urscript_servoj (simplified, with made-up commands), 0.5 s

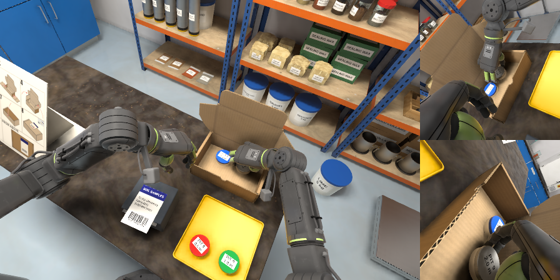R joints 53 22 -49 62 77 -61 -77, 612 -107 21, 34 0 -94, 1 100 1, 47, tips 15 15 124, 24 77 125, 6 77 125, -10 42 56, -22 42 51. L joints 42 19 -39 122 37 -100 24, 436 42 164, 0 0 -100, -83 56 0, 32, tips 15 -24 125, 24 -70 125, 7 -71 125, -10 -40 67, -21 -40 60. Torso joints 423. Base. Camera 182 -128 702, 55 20 -81, 43 -90 7
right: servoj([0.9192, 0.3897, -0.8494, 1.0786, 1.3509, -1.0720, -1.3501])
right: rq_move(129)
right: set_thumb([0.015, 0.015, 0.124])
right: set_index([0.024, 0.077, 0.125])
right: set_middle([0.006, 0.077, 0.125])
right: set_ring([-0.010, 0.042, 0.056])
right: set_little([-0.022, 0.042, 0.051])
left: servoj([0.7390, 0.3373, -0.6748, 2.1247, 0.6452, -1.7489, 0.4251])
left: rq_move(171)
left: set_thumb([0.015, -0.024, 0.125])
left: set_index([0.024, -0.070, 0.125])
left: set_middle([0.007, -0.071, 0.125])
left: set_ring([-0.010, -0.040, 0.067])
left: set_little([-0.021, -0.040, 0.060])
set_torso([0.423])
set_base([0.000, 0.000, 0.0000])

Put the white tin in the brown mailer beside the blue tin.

right: servoj([0.9196, 0.3892, -0.8501, 1.0774, 1.3497, -1.0721, -1.3501])
right: rq_move(93)
right: set_thumb([0.015, 0.007, 0.124])
right: set_index([0.024, 0.086, 0.126])
right: set_middle([0.006, 0.086, 0.125])
right: set_ring([-0.010, 0.041, 0.058])
right: set_little([-0.021, 0.041, 0.051])
left: set_thumb([0.014, -0.023, 0.125])
left: set_index([0.024, -0.070, 0.126])
set_base([0.000, 0.000, -0.0002])
